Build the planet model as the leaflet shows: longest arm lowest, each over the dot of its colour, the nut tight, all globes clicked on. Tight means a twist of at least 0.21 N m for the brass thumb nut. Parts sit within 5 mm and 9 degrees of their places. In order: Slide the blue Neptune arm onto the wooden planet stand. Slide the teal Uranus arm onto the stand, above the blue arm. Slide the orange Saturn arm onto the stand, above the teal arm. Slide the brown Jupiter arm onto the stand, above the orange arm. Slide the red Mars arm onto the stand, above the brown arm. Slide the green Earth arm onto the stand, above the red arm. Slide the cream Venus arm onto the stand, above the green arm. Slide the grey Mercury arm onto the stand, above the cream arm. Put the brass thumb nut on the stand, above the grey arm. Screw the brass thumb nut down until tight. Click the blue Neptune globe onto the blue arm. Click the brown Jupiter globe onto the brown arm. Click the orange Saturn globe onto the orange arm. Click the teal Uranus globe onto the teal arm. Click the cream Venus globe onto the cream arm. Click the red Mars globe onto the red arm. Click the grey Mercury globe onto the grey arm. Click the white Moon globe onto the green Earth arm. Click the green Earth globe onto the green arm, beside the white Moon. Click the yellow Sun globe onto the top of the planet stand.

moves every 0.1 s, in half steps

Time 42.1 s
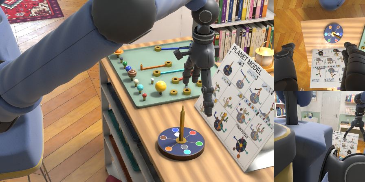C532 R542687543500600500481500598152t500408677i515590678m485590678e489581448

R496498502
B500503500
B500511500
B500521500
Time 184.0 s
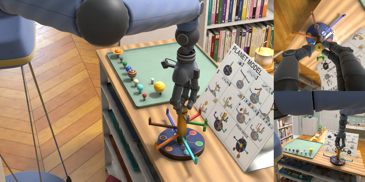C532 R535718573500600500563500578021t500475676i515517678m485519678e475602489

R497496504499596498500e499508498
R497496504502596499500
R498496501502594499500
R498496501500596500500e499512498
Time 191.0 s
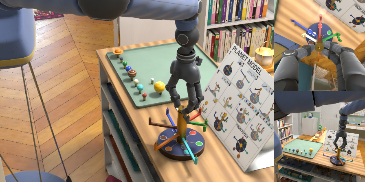C532 R535718573500600500564500423022t500475676i515520677m485519678e476589493

R498496501499592498500i500495499
R496498502499596498500t500508497m500493498e501516497
R497496504500598500500t500510497i500494498m500493498
R497496504500596500500e497510495
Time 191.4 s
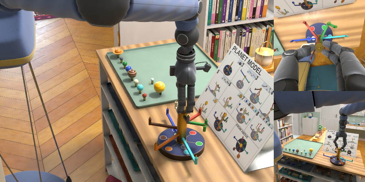C532 R535718573500600500498500400022t500475676i515519678m485519678e476592492

R498498501500596500500m500492498
R496496502499596498500
R496496502499596498500e501514497
R496498502500596500500
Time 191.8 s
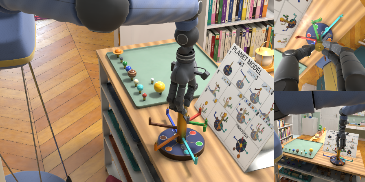C532 R535718573500600500433500426022t500475676i515519677m485519678e476594491

R497498504500596500500e502512499
R496496502500596500500
R496496502500596500500e499512498
R498498501499594498500
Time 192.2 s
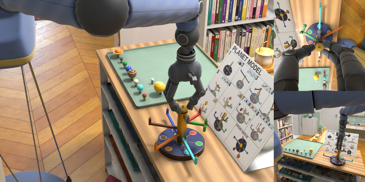C532 R535718573500600500401500488022t500475677i515519677m485519678e475596490

R497496504499596498500
R497496504500596500500e498508496
R499498503500596500500
R497496504500596500500
